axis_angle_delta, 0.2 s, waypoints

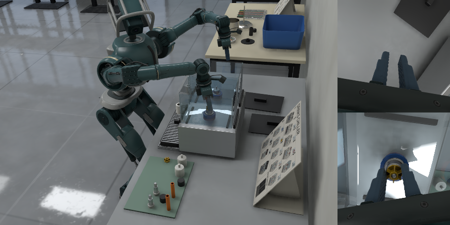R 551 -153 224, 15 9 -98, 57 -82 1, 27. L 432 328 244, 13 4 -99, 49 -87 3, 18. Base. Camera 1195 -1469 1158, -46 70 -55, 85 51 -7

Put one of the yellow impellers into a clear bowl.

right position: 0.0 0.0 -0.1; rotation: 0.16 0.99 0.01 0.1; gripper: 3.8
left position: 0.0 0.0 0.0
base: 0.0 0.0 0.0
